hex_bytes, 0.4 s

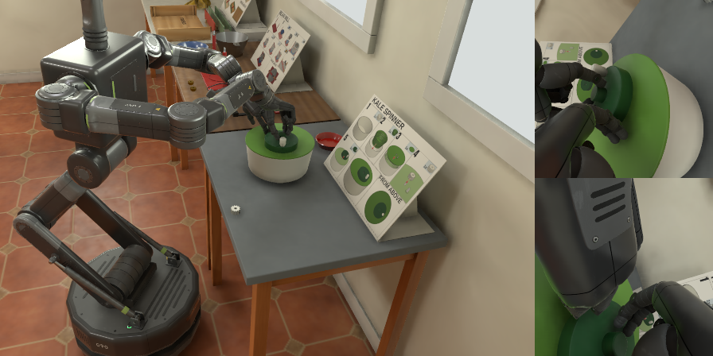R 88 750 1324, 25 94 -23, 66 0 75, 30, tips 15 21 124, 23 67 125, 6 65 125, -10 40 66, -21 39 60. L 15 777 1412, 29 93 24, -64 0 77, 65, tips 15 -6 124, 21 -85 125, 6 -87 125, -10 -40 66, -21 -39 60. Base. Camera 1709, 3 58 82, 100 -5 0

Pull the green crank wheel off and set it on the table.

8038037FF800800800C168008008008007C18018007B08018008008008008008007FE80380280080080048380080080081E7E1805800800800800800800800800800800800800
